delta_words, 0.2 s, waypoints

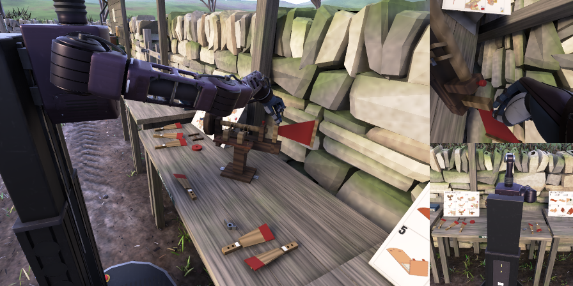R 256 329 878, 52 82 -25, 38 4 92, 1, tips 13 30 104, 20 44 105, 6 43 105, -9 34 55, -18 33 50. Base. Camera 617, 1 44 90, 100 -3 0

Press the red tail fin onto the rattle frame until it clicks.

R down 3 close 1t500504500i500498500m500499500r500499500l500500499
